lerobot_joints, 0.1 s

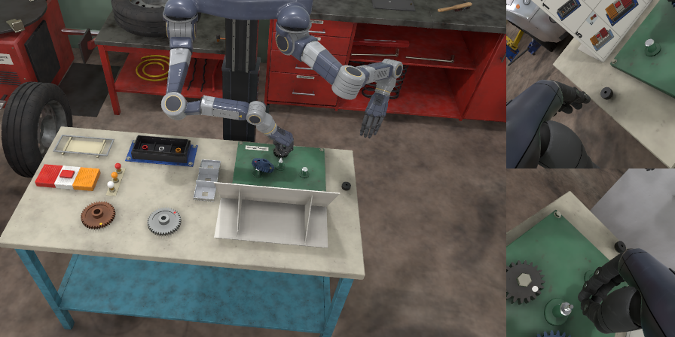R joints -8 53 -85 81 58 -51 -12, 294 217 113, 4 0 -100, -13 99 0, 0, tips 16 47 122, 22 54 125, 6 51 123, -9 40 61, -21 39 55. L joints 46 86 105 88 -71 -109 -155, 183 551 203, 0 0 -100, -94 34 0, 96, tips 15 12 123, 21 -106 124, 4 -106 125, -13 -107 122, -28 -104 102. Torso joints 684. Base. Camera 1616 187 1416, -68 -4 -73, -10 99 4
{"right_j1.pos": -8.0, "right_j2.pos": 52.6, "right_j3.pos": -85.4, "right_j4.pos": 80.6, "right_j5.pos": 57.5, "right_j6.pos": -51.4, "right_j7.pos": -12.3, "right_grip.pos": 0, "right_thumb_x.pos": 15.5, "right_thumb_y.pos": 46.8, "right_thumb_z.pos": 121.6, "right_index_x.pos": 22.4, "right_index_y.pos": 54.2, "right_index_z.pos": 125.1, "right_middle_x.pos": 5.5, "right_middle_y.pos": 51.4, "right_middle_z.pos": 123.1, "right_ring_x.pos": -9.5, "right_ring_y.pos": 40.3, "right_ring_z.pos": 61.4, "right_little_x.pos": -20.9, "right_little_y.pos": 39.3, "right_little_z.pos": 55.2, "left_j1.pos": 46.3, "left_j2.pos": 85.7, "left_j3.pos": 104.8, "left_j4.pos": 88.5, "left_j5.pos": -70.7, "left_j6.pos": -109.1, "left_j7.pos": -155.2, "left_grip.pos": 100, "left_thumb_x.pos": 15.1, "left_thumb_y.pos": 12.0, "left_thumb_z.pos": 123.1, "left_index_x.pos": 21.1, "left_index_y.pos": -105.7, "left_index_z.pos": 124.2, "left_middle_x.pos": 4.0, "left_middle_y.pos": -106.2, "left_middle_z.pos": 125.3, "left_ring_x.pos": -12.5, "left_ring_y.pos": -106.9, "left_ring_z.pos": 121.5, "left_little_x.pos": -28.1, "left_little_y.pos": -104.4, "left_little_z.pos": 102.2, "t1.pos": 683.7, "forward.pos": 0.0, "left.pos": 0.0, "turn_left.pos": 0.0}

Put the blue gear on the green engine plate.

{"right_j1.pos": -6.3, "right_j2.pos": 49.9, "right_j3.pos": -87.5, "right_j4.pos": 87.5, "right_j5.pos": 40.5, "right_j6.pos": -54.2, "right_j7.pos": 3.8, "right_grip.pos": 47, "right_thumb_x.pos": 15.0, "right_thumb_y.pos": 14.9, "right_thumb_z.pos": 124.8, "right_index_x.pos": 23.4, "right_index_y.pos": 76.3, "right_index_z.pos": 126.2, "right_middle_x.pos": 6.3, "right_middle_y.pos": 76.3, "right_middle_z.pos": 125.5, "right_ring_x.pos": -10.0, "right_ring_y.pos": 40.4, "right_ring_z.pos": 64.9, "right_little_x.pos": -21.9, "right_little_y.pos": 40.2, "right_little_z.pos": 58.7, "left_j1.pos": 46.3, "left_j2.pos": 85.7, "left_j3.pos": 104.8, "left_j4.pos": 88.5, "left_j5.pos": -70.7, "left_j6.pos": -109.1, "left_j7.pos": -155.2, "left_grip.pos": 100, "left_thumb_x.pos": 15.0, "left_thumb_y.pos": 12.0, "left_thumb_z.pos": 123.1, "left_index_x.pos": 21.1, "left_index_y.pos": -105.7, "left_index_z.pos": 124.2, "left_middle_x.pos": 4.0, "left_middle_y.pos": -106.2, "left_middle_z.pos": 125.3, "left_ring_x.pos": -12.5, "left_ring_y.pos": -106.9, "left_ring_z.pos": 121.5, "left_little_x.pos": -28.2, "left_little_y.pos": -104.4, "left_little_z.pos": 102.2, "t1.pos": 683.7, "forward.pos": -0.1, "left.pos": 0.0, "turn_left.pos": 0.0}
